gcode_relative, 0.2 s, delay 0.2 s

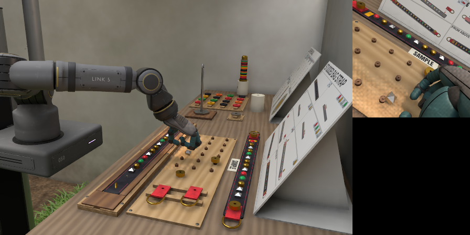R 531 25 815, -19 30 -93, 98 2 -19, 12, tips 14 22 91, 15 56 91, 5 36 62. Base. Camera 778 -741 1140, -32 91 -28, 94 33 1

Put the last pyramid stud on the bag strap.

G91 G1 X0.0 Y0.5 Z-3.1 A0.0 B0.0 C0.0 S11.9
